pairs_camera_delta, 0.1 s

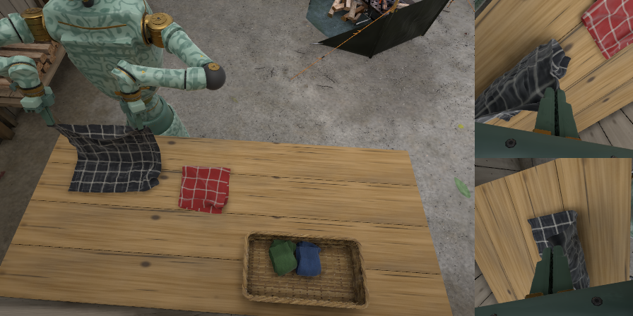R -725 -143 1044, -3 74 68, 4 -67 74, 1. L -376 -125 1038, -3 74 68, 57 57 -59, 2. Base. Camera 1900, 1 -48 -88

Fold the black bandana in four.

R: position x=+1 y=-7 z=+22 rotation rx=+3.6 ry=+0.2 rz=+0.0 grip=-1 | L: position x=+1 y=-7 z=+23 rotation rx=+3.5 ry=+0.2 rz=+0.0 grip=-2 | base forward=+0 left=+0 turn_left=+0.0
